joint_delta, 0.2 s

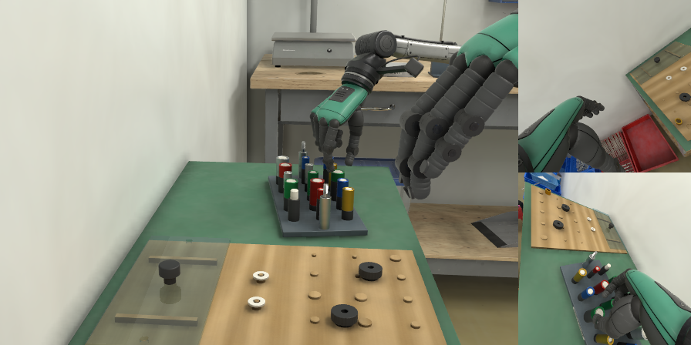R joints 141 93 -121 115 104 -64 -21, 469 -340 909, -2 -1 -100, 75 66 -2, 19, tips 15 23 124, 15 71 125, 6 44 68, -10 42 59, -22 41 53. L joints 108 79 -51 122 88 -99 41, 440 295 1095, 0 1 -100, -100 1 0, 96, tips 15 12 123, 21 -106 124, 4 -106 125, -13 -107 122, -28 -104 102. Torso joints 161. Base. Camera 603 702 1227, 1 -95 -31, -100 -1 1

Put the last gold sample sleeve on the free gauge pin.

R486457513538500522548501t500499500i500500500m500500504r500499505l501499504 B500500500
